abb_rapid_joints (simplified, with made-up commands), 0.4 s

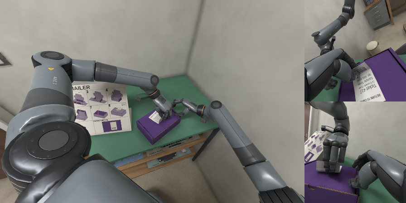R joints 45 15 -41 71 104 -48 -39, 567 162 100, -26 64 -72, 42 75 52, 36, tips 17 20 124, 26 73 125, 6 74 124, -15 73 121. L joints 69 82 -83 111 132 -46 -73, 487 194 99, 3 -10 -99, 4 99 -9, 0, tips 17 -37 124, 24 -50 125, 6 -52 124, -13 -41 62. Torso joints 712. Base. Head 32 45. Camera 119 43 619, 60 37 -71, 53 -85 0
T_ROB_R: MoveAbsJ [44.9,15.2,-40.6,71.5,103.7,-48.0,-38.8], v10, fine, tool0;
T_ROB_R: g_MoveTo 36.4;
T_ROB_R: Set_thumb [16.9,20.4,123.6];
T_ROB_R: Set_index [25.9,73.0,124.5];
T_ROB_R: Set_middle [5.6,73.5,124.3];
T_ROB_R: Set_ring [-14.9,73.3,120.8];
T_ROB_L: MoveAbsJ [68.7,81.9,-83.1,111.3,132.2,-45.9,-73.3], v10, fine, tool0;
T_ROB_L: g_MoveTo 0.0;
T_ROB_L: Set_thumb [16.6,-36.8,123.7];
T_ROB_L: Set_index [23.8,-50.4,124.6];
T_ROB_L: Set_middle [5.6,-52.2,124.3];
T_ROB_L: Set_ring [-13.3,-41.5,61.6];
Set_torso [711.8];
Set_base [0.0,0.0,0.0];
Set_head [31.9,45.0];

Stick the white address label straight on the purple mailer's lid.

T_ROB_R: MoveAbsJ [44.8,14.9,-40.5,70.7,103.8,-48.2,-39.6], v20, fine, tool0;
T_ROB_R: g_MoveTo 36.1;
T_ROB_R: Set_thumb [16.8,21.1,122.9];
T_ROB_R: Set_index [25.8,72.7,124.5];
T_ROB_R: Set_middle [5.6,73.7,124.4];
T_ROB_R: Set_ring [-15.4,73.2,120.8];
T_ROB_L: Set_thumb [17.4,-39.0,123.2];
T_ROB_L: Set_index [23.7,-48.3,123.1];
T_ROB_L: Set_middle [5.6,-52.0,124.3];
T_ROB_L: Set_ring [-13.3,-41.5,61.7];
